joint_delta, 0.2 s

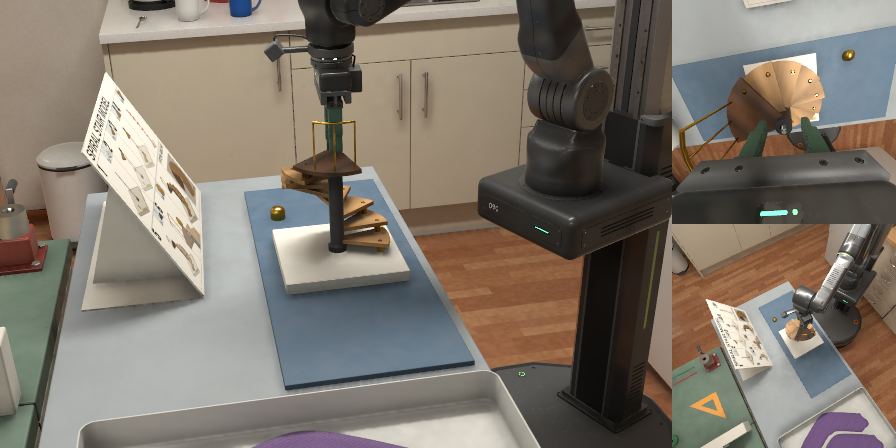R joints -4 30 76 0 73 -148, 572 -29 1089, 1 0 -100, -47 -88 -1, 48. Torso joints 484. Base. Camera 1287 1057 1572, -49 -75 -44, -83 56 -3

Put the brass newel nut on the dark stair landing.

R517502460500539488500 B500500500
